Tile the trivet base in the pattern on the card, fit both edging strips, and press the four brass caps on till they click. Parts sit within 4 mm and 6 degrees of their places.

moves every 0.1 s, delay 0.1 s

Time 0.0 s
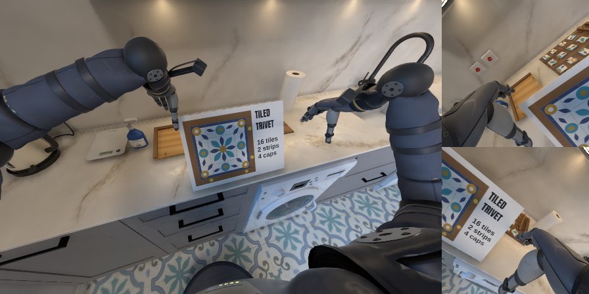C546 R582580354500600500473500596096t515488623i521606624m504606625r487607622l472604602e622588287 L463570357500600500527500404096t515512623i521394624m504394625r487393622l472396602e402541292 E485546

hold
R500497500 L500497500
R500490500e500490500 L500490500e500491500
R500482500e500482499 L500482500e500482500
R500479499e499479499 L500479499e499478500
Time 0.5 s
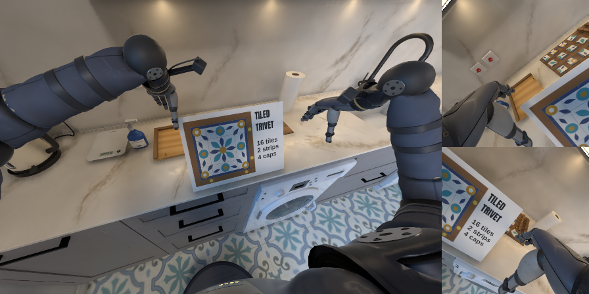C546 R582579354500600500473500596096t515488623i521606624m504606625r487607622l472604602e623589287 L463570358500600500527500404096t515512623i521394624m504394625r487393622l472396602e402542292 E485546

R499482499e499482499 L500482499e499481500
R499488499 L500488500e500487500
R500495500
L500500500
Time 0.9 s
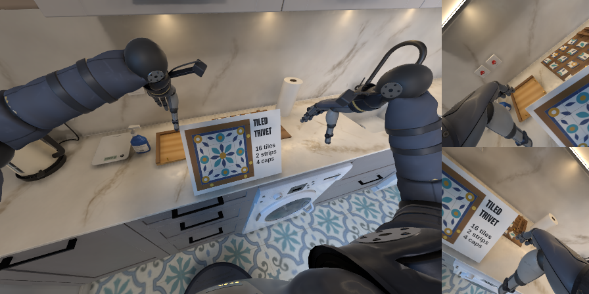C546 R582580355500600500473500596096t515488623i521606624m504606625r487607622l472604602e622589287 L463570358500600500527500404096t515512623i521394624m504394625r487393622l472396602e402541292 E485546

hold
hold
hold
B500500498
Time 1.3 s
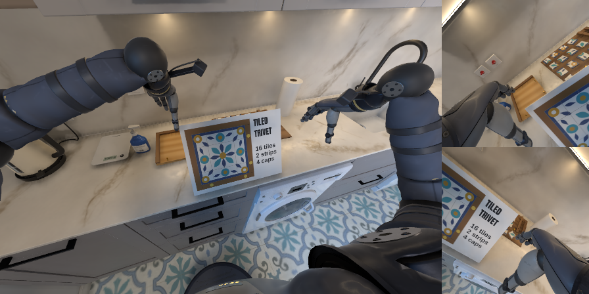C546 R582580354500600500473500596096t515488623i521606624m504606625r487607622l472604602e622588287 L463570357500600500527500404096t515512623i521394624m504394625r487393622l472396602e402541292 E485546

B500500492
B500500483
B500500472
L502499500 B500500463
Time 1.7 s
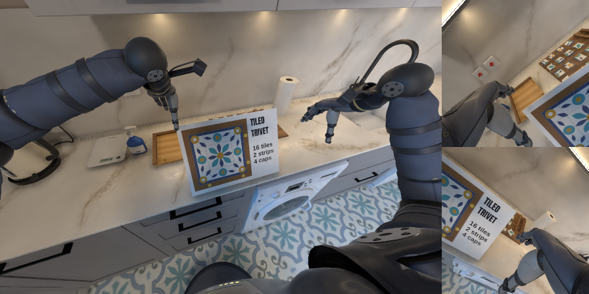C546 R582580354500600500473500596096t515488623i521606624m504606625r487607622l472604602e622588288 L463570357500600500527500404096t515512623i521394624m504394625r487393622l472396602e402541291 E485546

R502500499 B500500454
R502500499 B500500446
L501500500 B500500438
B500500433
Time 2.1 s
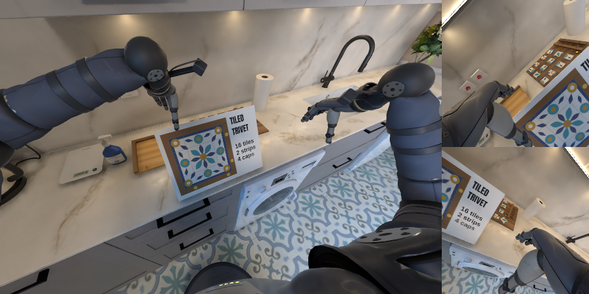C546 R582580354500600500473500596096t515488623i521606624m504606625r487607622l472604602e621588289 L463570358500600500527500404096t515512623i521394624m504394625r487393622l472396602e401541290 E485546

R501500499 B500500428
B500500423
L501500499 B500500419
B500500418
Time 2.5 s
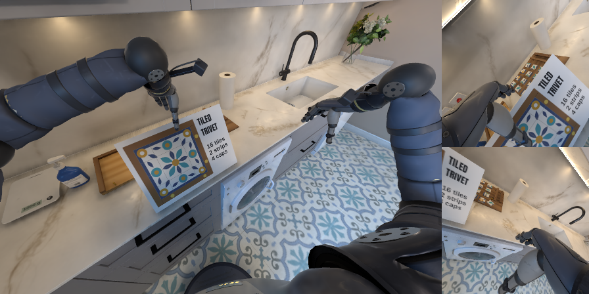C546 R582580354500600500473500596096t515488623i521606624m504606625r487607622l472604602e620589290 L463570358500600500527500404096t515512623i521394624m504394625r487393622l472396602e400541289 E485546

B500500417
B500500417
B500500419
B500500422
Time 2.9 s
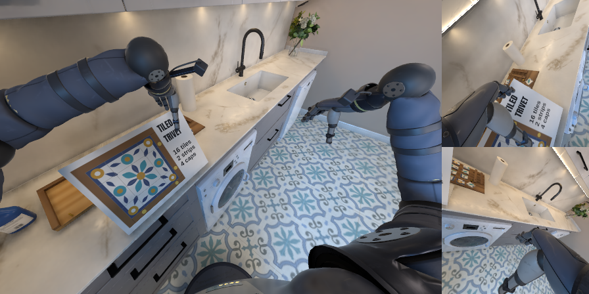C546 R582580354499600500473500596096t515488623i521606624m504606625r487607622l472604602e620589290 L463570358500600500527500404096t515512623i521394624m504394625r487393622l472396602e400541289 E485546

B500500426
B500500431
B500500438
B500500445
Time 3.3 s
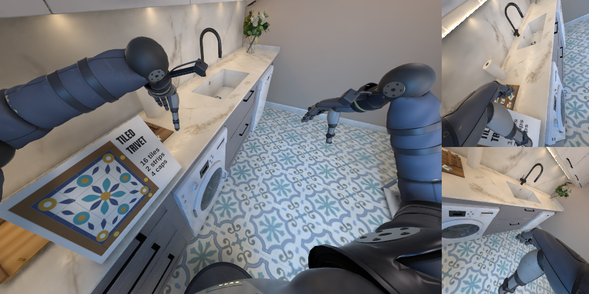C546 R582580354499600500473500596096t515488623i521606624m504606625r487607622l472604602e622589286 L463570358500600500527500404096t515512623i521394624m504394625r487393622l472396602e402541292 E485546

B500500452
R498500500 L498499500 B500500461
B500500470
L498500500 B500500480
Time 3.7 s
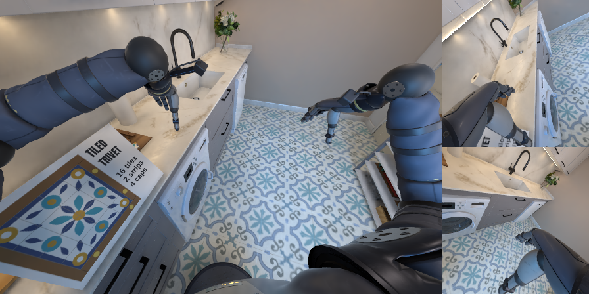C546 R582580354499600500473500596096t515488623i521606624m504606625r487607622l472604602e621589288 L463570358500600500527500404096t515512623i521394624m504394625r487393622l472396602e401541291 E485546

B500500489
R498499501 L498500499 B504500497
L498500499 B514500501
B527500501
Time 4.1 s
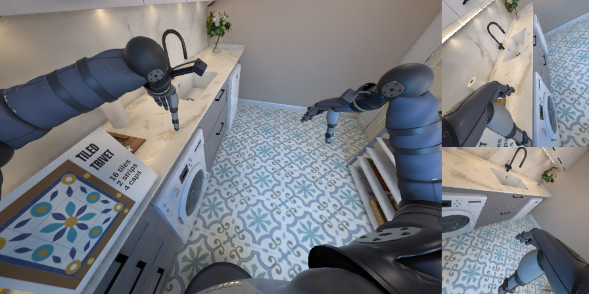C546 R582580355499600501473499596096t515488623i521606624m504606625r487607622l472604602e622589287 L463570358500600500527500404096t515512623i521394624m504394625r487393622l472396602e402541293 E485546

B540500501
B551500500
B559500500
B562500500
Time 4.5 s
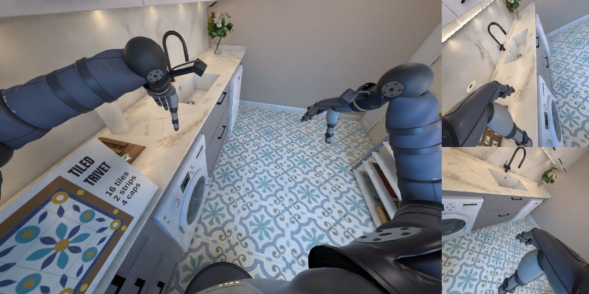C546 R582580355500600500473499596096t515488623i521606624m504606625r487607622l472604602e623588284 L463570358500600500527500404096t515512623i521394624m504394625r487393622l472396602e403541289 E485546

B562500501
B560500500
B554500500
B545500500
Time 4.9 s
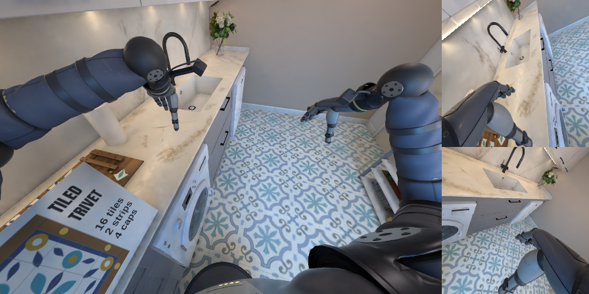C546 R582580354500600500473500596096t515488623i521606624m504606625r487607622l472604602e623588284 L463570357500600500527500404096t515512623i521394624m504394625r487393622l472396602e403541289 E485546

B533500500
B520500500
hold
hold
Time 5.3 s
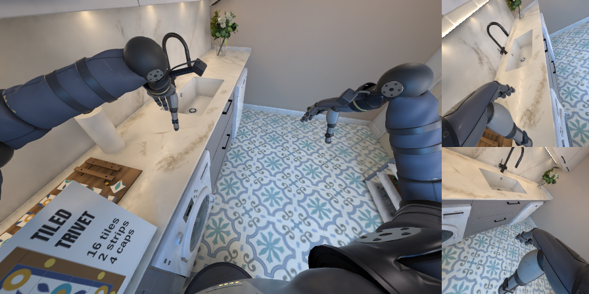C546 R582580354500600500473500596096t515488623i521606624m504606625r487607622l472604602e623588285 L463571357500600500527499404096t515512623i521394624m504394625r487393622l472396602e402541290 E485546

hold
hold
hold
hold
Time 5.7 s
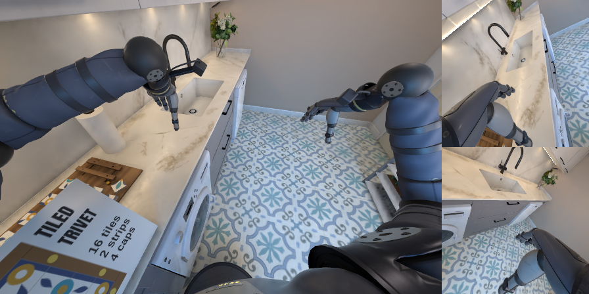C546 R582580355500600500473499596096t515488623i521606624m504606625r487607622l472604602e622588287 L463570358500600500527500404096t515512623i521394624m504394625r487393622l472396602e402541293 E485546

E511500
E533499
E564498
E596496
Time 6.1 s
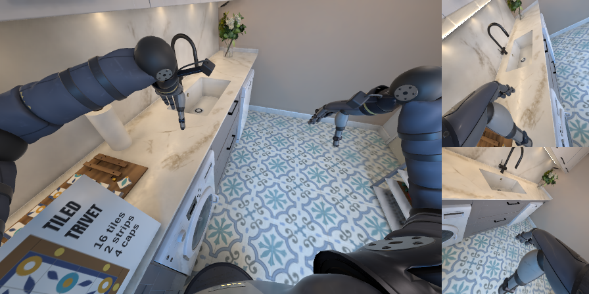C546 R587580351500600500477500597096t515488623i521606624m504606625r487607622l472604602e624588282 L468570359500600500523500403096t515512623i521394624m504394625r487393622l472396602e404541296 E487546

E623495
E644495
E655494
E658494
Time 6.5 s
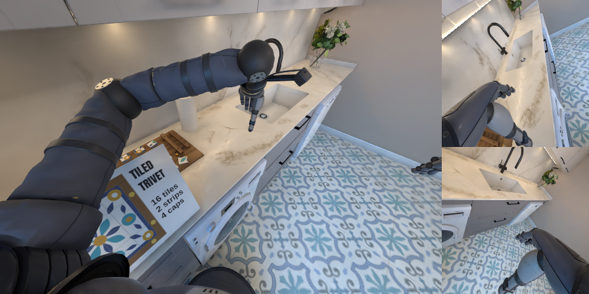C545 R635580289500600500531500595096t515488623i521606624m504606625r487607622l472604602e631589210 L538571358500600500469500405096t515512623i521394624m504394625r487393622l472396602e451541338 E519545

E650494
E633495
E607496
E574498
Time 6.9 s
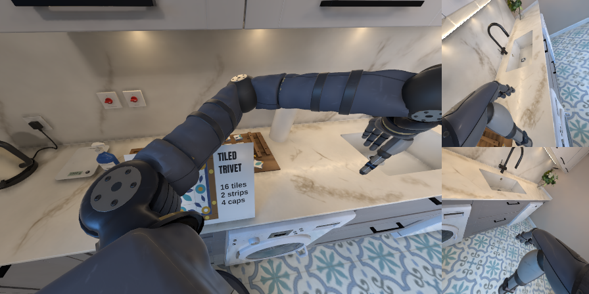C543 R642581200500600500581500559096t515488623i521606624m504606625r487607622l472604602e593589139 L604571313500600500419500441096t515512623i521394624m504394625r487393622l472396602e522542348 E555543

hold
hold
hold
hold
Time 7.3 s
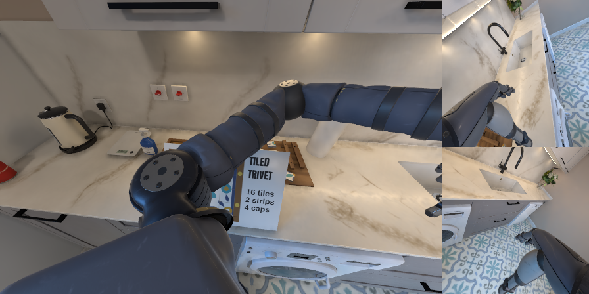C543 R633581174500600500591500542096t515488623i521606624m504606625r487607622l472604602e573589123 L618571292500600500409500458096t515512623i521394624m504394625r487393622l472396602e544542342 E566543

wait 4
Li498500500m500513500r500505501
Li496500500m500539491r500528499l501515506
Li495500500m501556468r501560478l505546502
Lm502546454r502558452l507563477
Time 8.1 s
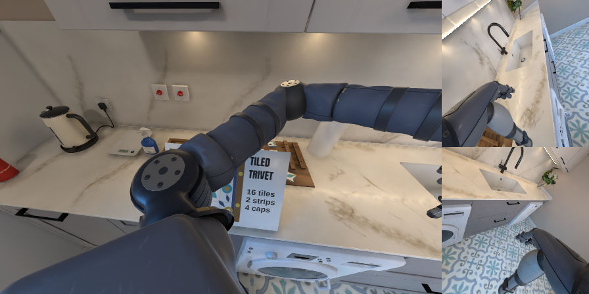C543 R633581173500600500591500542096t515488623i521606624m504606625r487607622l472604602e572589123 L618571292500600500409500458096t515512623i520394624m504402625r487397622l472396602e544542342 E566543

Li498500500m502522460r504533448l506547454
Lr502507467l504518458
Ll500500480
Lr500500498l501500496
